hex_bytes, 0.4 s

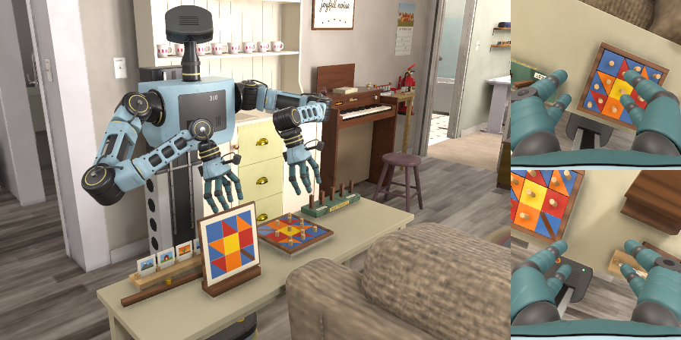R -81 473 1134, 33 93 -15, -43 0 -90, 69, tips 19 -43 131, 19 43 131, -19 43 131, -19 -43 131. L 166 469 1262, 32 93 -17, -47 0 -89, 69, tips 19 42 131, 19 -43 131, -19 -43 131, -19 43 131. Base. Camera 1407, 0 31 95, 100 0 0

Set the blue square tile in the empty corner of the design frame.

done
